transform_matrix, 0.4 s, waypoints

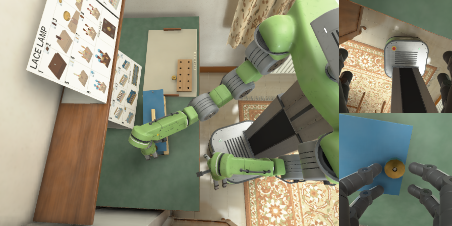R 632 -64 157, 0 0 -100, 4 100 0, 36, tips 18 -26 147, 18 26 146, -18 26 147, -18 -26 146. L 374 121 177, 1 0 -100, 0 -100 0, 126, tips 18 74 147, 18 -74 147, -18 -74 147, -18 74 147. Base. Camera 514 168 1213, -2 -34 -94, -96 27 -8
right matrix: -0.999 0.040 0.001 0.632 0.040 0.999 0.005 -0.064 -0.001 0.005 -1.000 0.157; gripper: 0.036; thumb: 0.018 -0.026 0.147; index: 0.018 0.026 0.146; middle: -0.018 0.026 0.147; ring: -0.018 -0.026 0.146
left matrix: 1.000 0.000 0.007 0.374 0.000 -1.000 -0.004 0.121 0.007 0.004 -1.000 0.177; gripper: 0.126; thumb: 0.018 0.074 0.147; index: 0.018 -0.074 0.147; middle: -0.018 -0.074 0.147; ring: -0.018 0.074 0.147
base: 0.000 0.000 0.000

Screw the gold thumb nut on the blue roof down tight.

right matrix: -0.664 -0.748 0.003 0.626 -0.748 0.664 -0.001 -0.050 -0.001 -0.003 -1.000 0.156
